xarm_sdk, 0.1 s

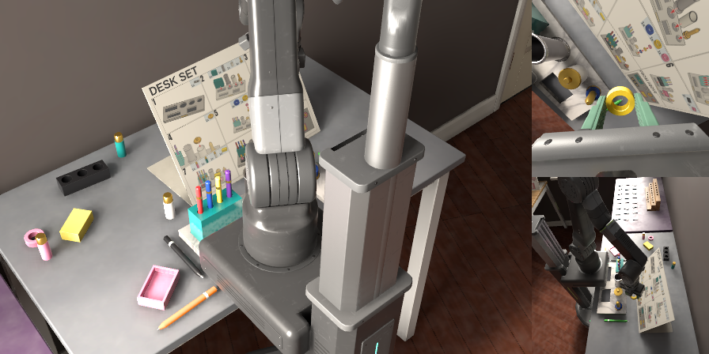R 357 -251 1008, 5 0 -100, 88 -47 5, 42. Base. Camera -650 581 1926, 59 -45 -67, -62 -78 -2
arm.set_servo_cartesian([356.6, -251.1, 1007.5, 177.3, -1.6, 61.9])
arm.set_gripper_position(327)
base.move(0.0, 0.0, 0.0)

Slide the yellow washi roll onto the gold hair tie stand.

arm.set_servo_cartesian([311.1, -252.0, 968.1, 178.5, -0.8, 60.8])
arm.set_gripper_position(250)
